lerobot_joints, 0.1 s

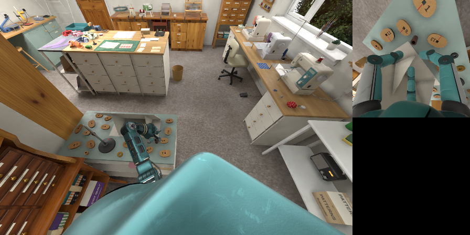R joints 25 19 90 -50 -99 -90, 432 -282 949, 11 -23 -97, 56 82 -13, 42, tips 0 -29 153, 25 15 153, -25 15 153. Torso joints 788. Base. Head -54 53. Camera 73 -60 1674, 35 -49 -80, -81 -58 0
{"j1.pos": 25.1, "j2.pos": 18.9, "j3.pos": 90.1, "j4.pos": -49.6, "j5.pos": -99.5, "j6.pos": -89.7, "grip.pos": 28, "thumb_x.pos": 0.0, "thumb_y.pos": -29.2, "thumb_z.pos": 152.6, "index_x.pos": 25.2, "index_y.pos": 14.5, "index_z.pos": 152.6, "middle_x.pos": -25.1, "middle_y.pos": 14.5, "middle_z.pos": 152.6, "t1.pos": 787.9, "forward.pos": 0.0, "left.pos": 0.0, "turn_left.pos": 0.0, "pan.pos": -54.5, "tilt.pos": 53.4}

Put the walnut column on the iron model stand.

{"j1.pos": 25.1, "j2.pos": 19.1, "j3.pos": 91.0, "j4.pos": -49.8, "j5.pos": -100.1, "j6.pos": -90.5, "grip.pos": 28, "thumb_x.pos": 0.0, "thumb_y.pos": -29.5, "thumb_z.pos": 152.9, "index_x.pos": 25.4, "index_y.pos": 14.9, "index_z.pos": 152.7, "middle_x.pos": -25.4, "middle_y.pos": 14.9, "middle_z.pos": 152.7, "t1.pos": 763.9, "forward.pos": 0.0, "left.pos": 0.0, "turn_left.pos": 0.0, "pan.pos": -54.5, "tilt.pos": 53.4}
